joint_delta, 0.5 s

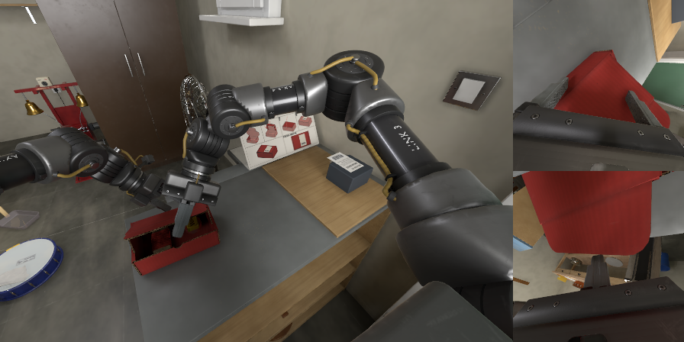R joints 108 22 -107 102 -41 41 16, 448 -8 1040, -38 53 -75, -27 -85 -46, 0. L joints 99 8 -115 64 -41 46 -61, 607 -11 958, -22 -58 -79, -64 -52 56, 105. Torso joints 709. Base. Camera 129 -38 1417, 70 -35 -62, -44 -90 0

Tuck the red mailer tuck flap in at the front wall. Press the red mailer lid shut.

R488494504476506528496500 L501500498501499497499499 B500500500
